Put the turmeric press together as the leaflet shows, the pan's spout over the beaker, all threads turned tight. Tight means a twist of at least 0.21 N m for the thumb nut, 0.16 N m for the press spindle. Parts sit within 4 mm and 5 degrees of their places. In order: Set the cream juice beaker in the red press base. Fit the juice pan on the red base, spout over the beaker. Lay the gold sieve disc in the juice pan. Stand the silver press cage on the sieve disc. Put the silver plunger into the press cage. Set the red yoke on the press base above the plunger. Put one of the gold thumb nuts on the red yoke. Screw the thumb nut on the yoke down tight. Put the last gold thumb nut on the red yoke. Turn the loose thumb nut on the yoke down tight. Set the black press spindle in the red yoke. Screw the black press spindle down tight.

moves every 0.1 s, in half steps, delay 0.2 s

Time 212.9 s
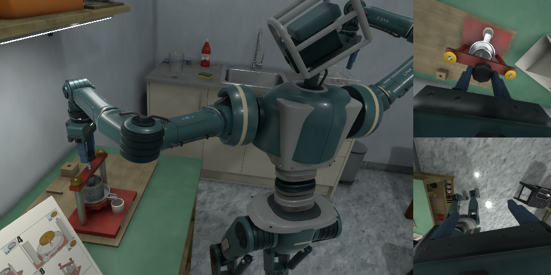C529 R636562519500600499597500524110e687526468 L417624426500600500486500401042e470573373

L500498500500614498500e500504500
L500498500500614500500
L500498500500616500500e498514500
L500498500500616500500
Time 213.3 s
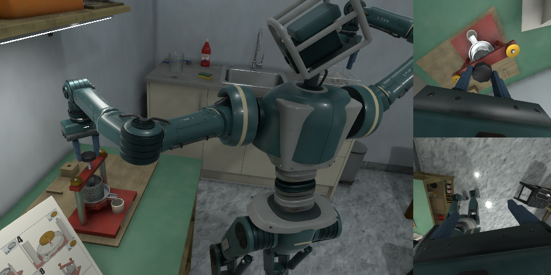C529 R636563519500600499597500524110e687526468 L417624426500600500417500444042e470575373

L500498500500616500500
L500496500500616500500e498502502
L500496500500616498500
L500496500500616500500e498506502
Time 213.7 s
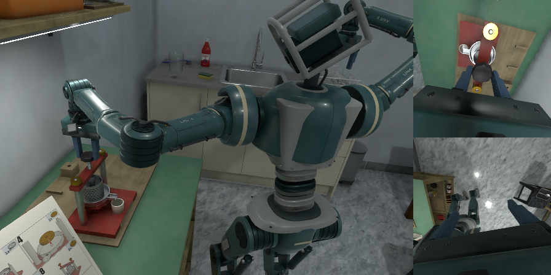C529 R636562519500600499597500524110e687526468 L417624426500600501403500524042e470576373

L500496500498616500500
L500496500498616500500e496510502
L500496500498604500500
L500496500500584498500
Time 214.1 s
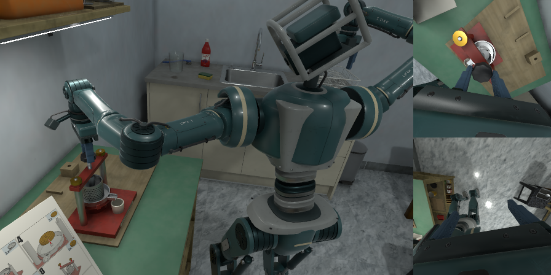C529 R635562519500600499597500524110e686527468 L417624425500600501452499588043e470577373

L500498500500562500500
L500498500500542500500
L502498500500532500500
L502498500500526500500e500506500
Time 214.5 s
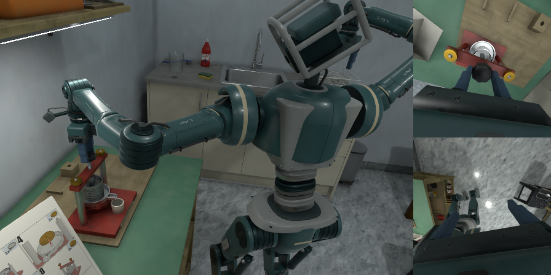C529 R635563519500600499597500524110e687526468 L417624425500600501500499600043e470578373

L502498500500522500500
L500498500500518500500
L500498500500514500500
hold
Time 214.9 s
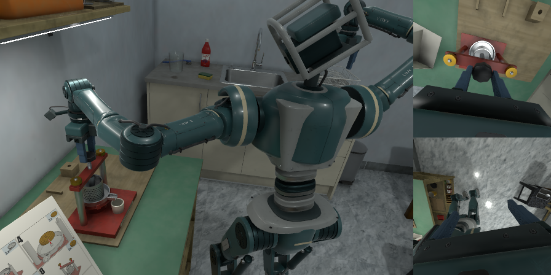C529 R635562519500600499597500524110e687526468 L417624425500600501514499599043e470578373

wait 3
L502498500
hold
L502496500
hold
hold
L502496500500504500510
hold
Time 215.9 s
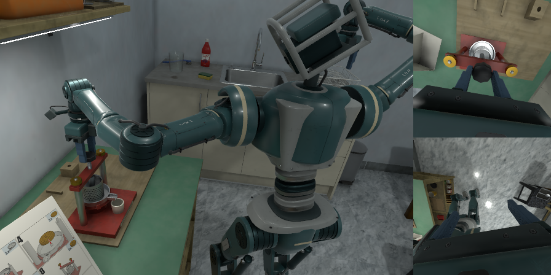C529 R635562519501600499597500524110e687526468 L417624426500600501517499599042e470578373

hold
hold
hold
hold
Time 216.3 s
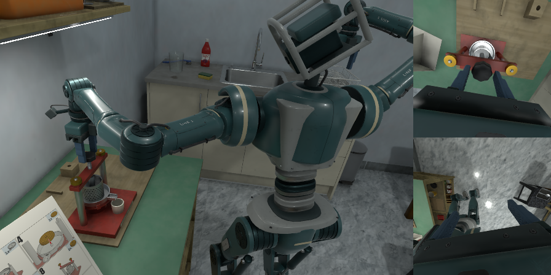C529 R636562519500600499597500524110e687526468 L417623426500600501518499598052e470578373

hold
hold
hold
L500502500
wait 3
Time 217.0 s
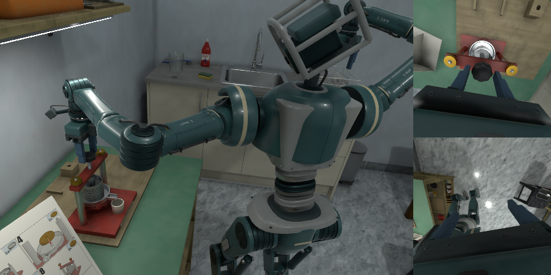C529 R636562519500600499597500524110e687526468 L417624426500600501519499598052e470578373

L498494500
L500486500
L506466500
L514448502500500498527e504468500
L532436501e516444494
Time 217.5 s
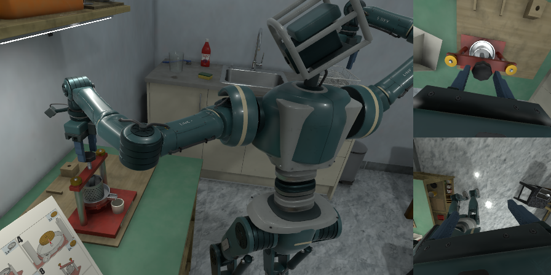C529 R636562519500600499597500524110e687526468 L417622425500600501519499598052e470578373

L552434503e526452486
L572446503
L584466503500500500500
L580492503
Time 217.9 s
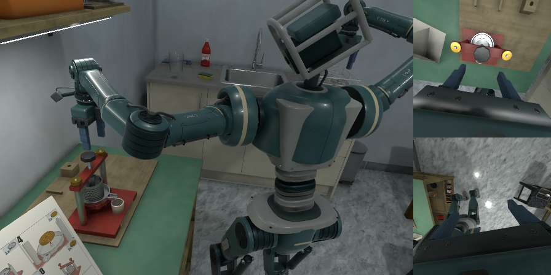C529 R636563519500600499597500524110e687526468 L425608426500600501519499598076e473570372

L566510503
L540516503
L520514502
hold
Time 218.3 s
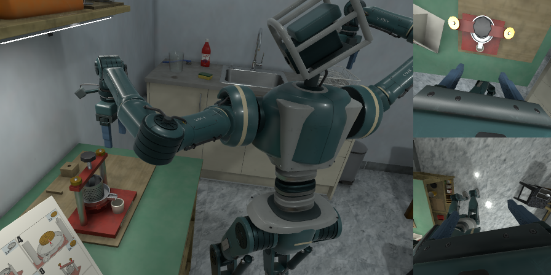C529 R636562519500600499597500524110e687526468 L441607426500600500519500598079e480569366

L502504500
hold
hold
hold
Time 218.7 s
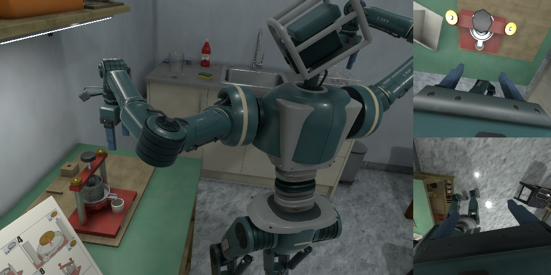C529 R636562519500600499597500524110e687526468 L442609427500600500519500598079e481569365

hold
hold
hold
hold
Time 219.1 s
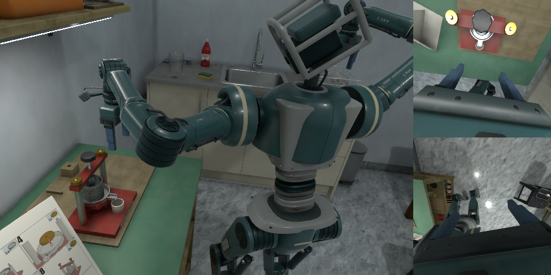C529 R636562519500600499597500524110e687526468 L442609427500600500519500598079e481569365

hold
hold
hold
hold
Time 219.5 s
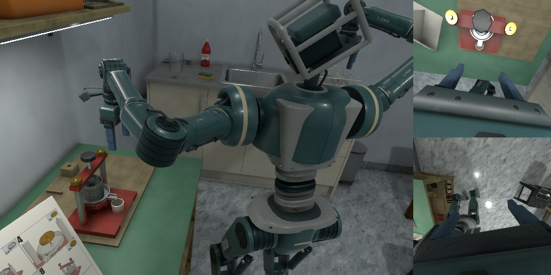C529 R636562519500600499597500524110e687526468 L442609427500600500519500598079e481569365

done
